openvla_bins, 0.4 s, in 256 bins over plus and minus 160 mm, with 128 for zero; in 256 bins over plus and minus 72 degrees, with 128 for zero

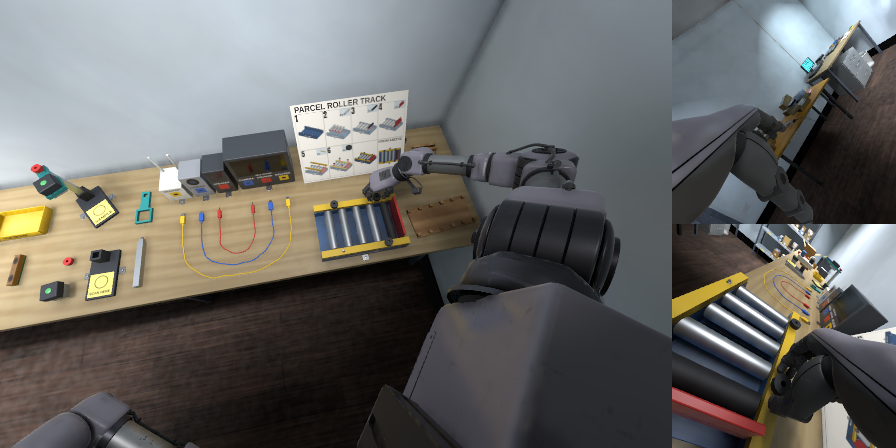R 153 -101 954, 0 37 93, -100 7 -2, 33, tips 15 23 124, 23 71 125, 5 71 125, -11 40 66, -27 38 59. L -487 558 451, 4 75 66, 36 -62 69, 96, tips 15 12 123, 26 -105 124, 5 -106 125, -16 -106 122, -40 -102 103. Base. Head -60 68. Camera 924, 0 -38 -93

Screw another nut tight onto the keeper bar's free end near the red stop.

129 128 128 128 96 52 88 128 128 128 128 128 128 128 128 128 128 128 128 128 128 128 128 128 128 128 128 128 255 128 128 128 128 128 128 128 128 128 128 128 128 128 128 128 128 128 128 128 128
